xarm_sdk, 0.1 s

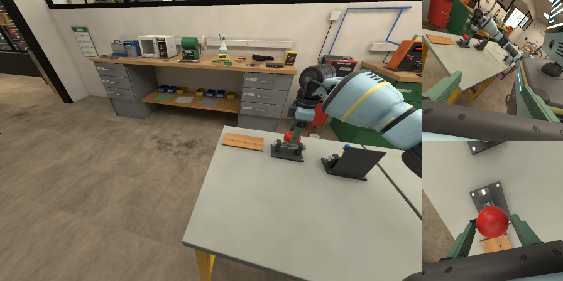R 618 -405 95, 0 1 -100, -85 52 0, 68. L 341 233 314, 5 -97 -24, -91 -14 38, 110. Base. Camera 213 -16 432, 78 -14 -61, -18 -98 0
right.set_servo_cartesian([618.3, -404.8, 94.5, 179.8, 0.4, -121.4])
right.set_gripper_position(523)
left.set_servo_cartesian([340.5, 233.1, 314.4, 121.6, -63.2, -25.7])
left.set_gripper_position(850)
base.move(0.0, 0.0, 0.0)

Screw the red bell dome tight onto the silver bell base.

right.set_servo_cartesian([618.3, -404.8, 95.5, 180.3, 0.5, -92.9])
left.set_servo_cartesian([340.6, 233.1, 314.5, 121.6, -63.2, -25.7])
base.move(0.1, 0.2, 0.0)
